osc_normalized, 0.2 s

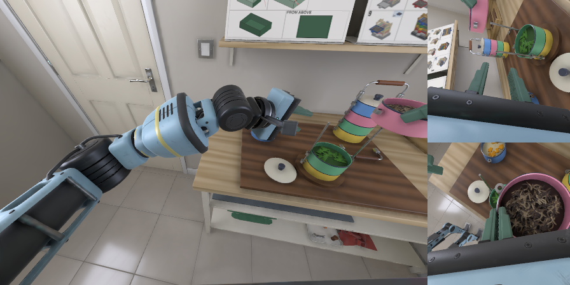R 441 -443 296, 45 32 -83, 57 -82 -2, 3. L 489 -237 254, 23 -92 -31, -8 30 -95, 36. Base. Head -1 43. Camera 183 -2 467, 73 -2 -68, -3 -100 0

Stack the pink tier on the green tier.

[0.095, 0.248, 0.045, -0.002, -0.007, -0.010, 1.00, 0.000, 0.000, 0.000, 0.000, 0.000, 0.000, 0.34, 0.000, 0.000, 0.000, 0.000, 0.000]
